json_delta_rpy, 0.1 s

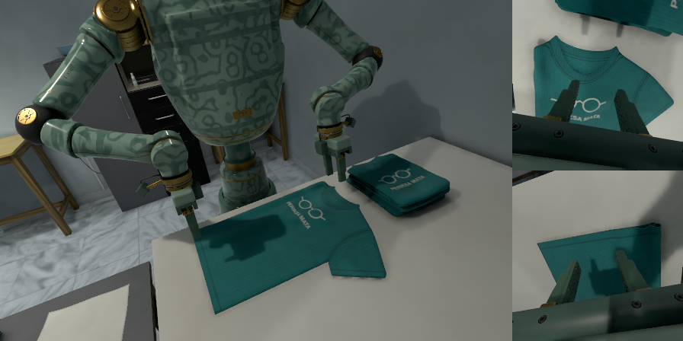R 339 -234 860, 19 -1 -98, -98 -1 -19, 50. L 336 194 860, 18 2 -98, 98 0 18, 50. Base. Camera 878 -210 1311, -81 25 -53, 37 92 -14

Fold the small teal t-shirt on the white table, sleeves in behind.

{"right": {"position": {"x": 13.2, "y": 0.5, "z": -1.2}, "rotation": {"roll": 0.2, "pitch": 1.6, "yaw": 0.0}}, "left": {"position": {"x": 12.9, "y": 0.8, "z": -1.1}, "rotation": {"roll": -0.3, "pitch": 1.5, "yaw": 0.2}}}
